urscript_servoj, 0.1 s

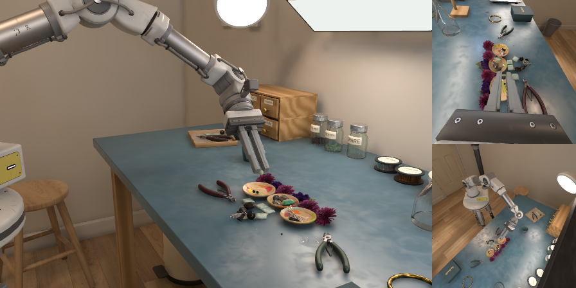R joints -46 61 -6 65 -49 71 -59, 595 267 63, 46 -64 -61, -82 -58 0, 9. Torso joints 185. Camera 746 -500 329, -29 92 -27, 95 30 -1
servoj([-0.7973, 1.0695, -0.1109, 1.1292, -0.8629, 1.2428, -1.0267])
rq_move(227)
set_torso([0.185])

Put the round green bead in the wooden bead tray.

servoj([-0.8026, 1.0690, -0.1098, 1.1258, -0.8612, 1.2503, -1.0267])
rq_move(255)
